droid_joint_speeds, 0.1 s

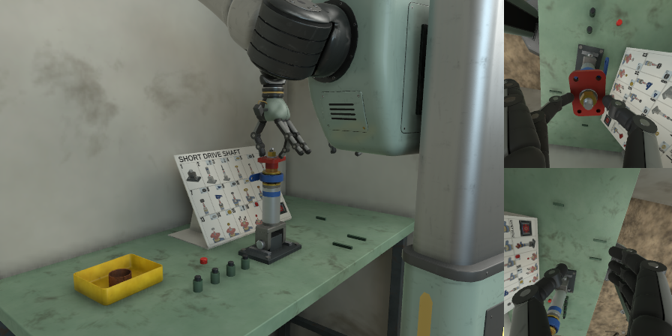R joints 133 53 -133 120 -72 17 -61, 457 -309 279, 0 0 -100, -85 -53 0, 63, tips 0 -41 144, 23 40 146, 0 40 146, -23 39 147. L joints 122 8 -114 108 -63 25 33, 450 -10 291, 0 0 -100, 92 40 0, 43, tips 0 32 145, 23 -100 131, 0 -29 147, -23 -98 133. Torso joints 750. Base. Camera -437 635 423, 83 -54 -16, -55 -84 0

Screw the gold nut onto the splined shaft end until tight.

[-0.01, -0.01, 0.00, 0.00, 0.01, 0.00, 0.00, 0.49, 0.000, 0.000, 0.000, 0.000, 0.000, 0.000, 0.000, 0.000, 0.000, 0.000, 0.000, 0.000, 0.09, -0.02, -0.10, 0.02, 0.14, 0.06, -0.48, 0.80, 0.000, -0.052, -0.029, 0.000, 0.016, 0.014, 0.000, 0.092, -0.043, 0.000, 0.020, 0.023, 0.003, 0.000, 0.000, 0.00]
